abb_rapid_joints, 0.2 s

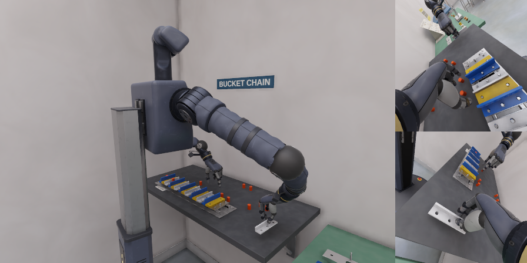R joints 37 59 -74 88 110 -51 -93, 386 -262 62, 0 4 -100, -13 99 4, 0, tips 15 38 124, 23 53 126, 5 53 125, -10 43 56, -22 42 51. L joints 35 52 -75 110 69 -38 -31, 371 115 100, 1 -4 -100, -20 98 -4, 45, tips 15 -6 124, 16 -90 125, 6 -44 74, -10 -40 66, -21 -39 60. Torso joints 914. Base. Camera -323 -890 617, 50 85 -18, 86 -51 -2
T_ROB_R: MoveAbsJ [36.6,59.1,-73.9,88.1,110.2,-51.1,-93.3], vmax, fine, tool0;
T_ROB_R: g_MoveTo 0.5;
T_ROB_R: Set_thumb [14.6,37.7,123.8];
T_ROB_R: Set_index [22.9,53.3,125.7];
T_ROB_R: Set_middle [4.7,53.0,124.8];
T_ROB_R: Set_ring [-10.3,42.7,56.1];
T_ROB_R: Set_little [-21.9,41.6,51.1];
T_ROB_L: MoveAbsJ [35.3,51.9,-75.0,109.7,68.7,-38.2,-31.1], vmax, fine, tool0;
T_ROB_L: g_MoveTo 45.5;
T_ROB_L: Set_thumb [15.5,-6.3,123.9];
T_ROB_L: Set_index [15.6,-90.1,125.4];
T_ROB_L: Set_middle [5.9,-43.6,74.3];
T_ROB_L: Set_ring [-9.8,-40.0,65.8];
T_ROB_L: Set_little [-21.3,-38.7,59.8];
Set_torso [914.1];
Set_base [0.0,0.0,0.0];

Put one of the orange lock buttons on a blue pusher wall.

T_ROB_R: MoveAbsJ [39.4,58.0,-75.9,96.1,104.4,-49.0,-82.1], vmax, fine, tool0;
T_ROB_R: g_MoveTo 0.0;
T_ROB_R: Set_thumb [17.1,59.7,114.8];
T_ROB_R: Set_index [20.8,42.2,121.3];
T_ROB_R: Set_middle [5.5,42.8,119.8];
T_ROB_R: Set_ring [-10.7,42.3,55.7];
T_ROB_R: Set_little [-21.5,41.5,51.1];
T_ROB_L: MoveAbsJ [35.6,46.5,-70.5,103.4,59.0,-39.3,-14.1], vmax, fine, tool0;
T_ROB_L: g_MoveTo 27.0;
T_ROB_L: Set_thumb [14.5,-21.3,123.9];
T_ROB_L: Set_index [14.7,-78.1,125.4];
T_ROB_L: Set_middle [6.0,-43.5,74.2];
T_ROB_L: Set_ring [-9.8,-39.9,65.7];
T_ROB_L: Set_little [-20.9,-39.2,59.4];
Set_base [0.2,0.0,0.0];
